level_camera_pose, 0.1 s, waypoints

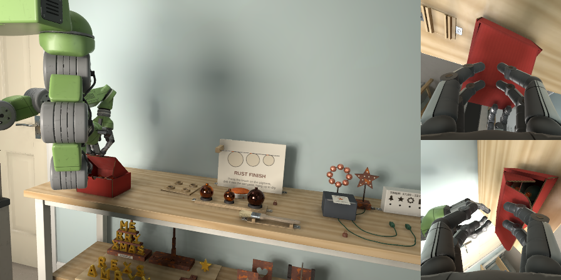R -450 256 1311, 9 59 81, -6 81 -58, 44, tips 19 -30 147, 18 30 147, -18 30 146, -18 -30 146. L -487 290 1401, -4 97 -23, 100 5 3, 20, tips 18 18 146, 18 -18 146, -18 -18 146, -18 18 147. Base. Camera 477, 1 16 99, 100 -5 0
R387564578509559581494581442044t500500500i500500500m500500500r500500500 L378573600496597477600505503020t500500500i500500500m500500500r500500500 B500500500

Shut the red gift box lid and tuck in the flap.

R387564578508560580494580441044t500500499i500501499m500501500 L384574597489593464596501474021t500500501i500499500m500499500r500501500 B500501500
